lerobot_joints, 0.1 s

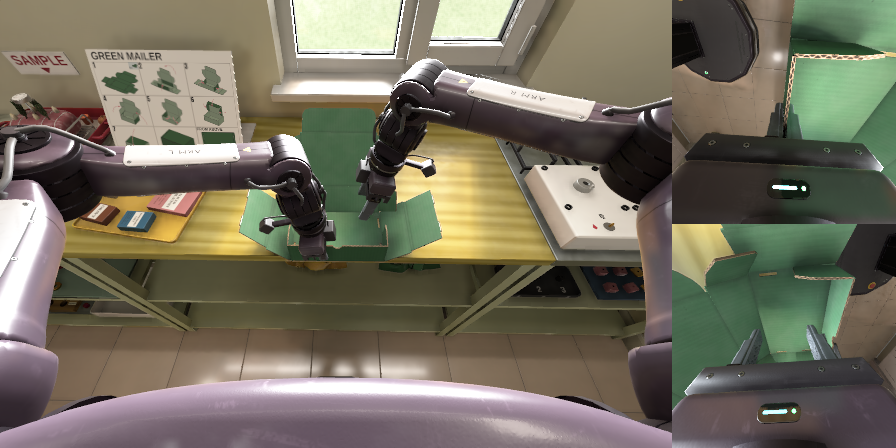R joints 94 28 -99 85 -71 11 59, 538 -66 975, 1 24 -97, -100 2 -1, 64. L joints 87 26 -104 99 -66 -2 71, 445 31 895, 0 -17 -99, 100 -1 0, 3. Torso joints 767. Base. Head 0 54. Camera 127 0 1468, 58 0 -82, 0 -100 0
{"right_j1.pos": 94.1, "right_j2.pos": 28.2, "right_j3.pos": -99.0, "right_j4.pos": 84.7, "right_j5.pos": -70.9, "right_j6.pos": 11.0, "right_j7.pos": 59.1, "right_grip.pos": 59, "left_j1.pos": 87.0, "left_j2.pos": 25.8, "left_j3.pos": -103.6, "left_j4.pos": 98.5, "left_j5.pos": -66.4, "left_j6.pos": -1.9, "left_j7.pos": 71.4, "left_grip.pos": 2, "t1.pos": 767.1, "forward.pos": 0.0, "left.pos": 0.0, "turn_left.pos": 0.0, "pan.pos": 0.0, "tilt.pos": 54.5}

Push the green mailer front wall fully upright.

{"right_j1.pos": 100.0, "right_j2.pos": 22.8, "right_j3.pos": -106.5, "right_j4.pos": 74.3, "right_j5.pos": -72.3, "right_j6.pos": 17.8, "right_j7.pos": 53.9, "right_grip.pos": 59, "left_j1.pos": 87.3, "left_j2.pos": 24.2, "left_j3.pos": -103.8, "left_j4.pos": 93.5, "left_j5.pos": -66.3, "left_j6.pos": 0.1, "left_j7.pos": 68.6, "left_grip.pos": 0, "t1.pos": 765.1, "forward.pos": 0.0, "left.pos": 0.0, "turn_left.pos": 0.0, "pan.pos": 0.1, "tilt.pos": 54.5}
